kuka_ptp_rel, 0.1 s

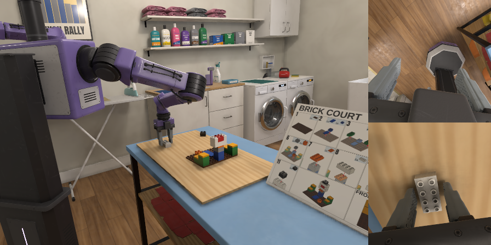R joints 44 64 110 109 38 90 -24, 426 -285 33, 0 0 -100, 69 -73 0, 46. L joints 153 49 36 102 -23 -102 64, 478 292 387, 0 0 -100, 0 -100 0, 94. Torso joints 817. Camera -642 -679 444, 93 25 -27, 24 -97 -6

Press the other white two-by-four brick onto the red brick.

R: GRIP(0.3)
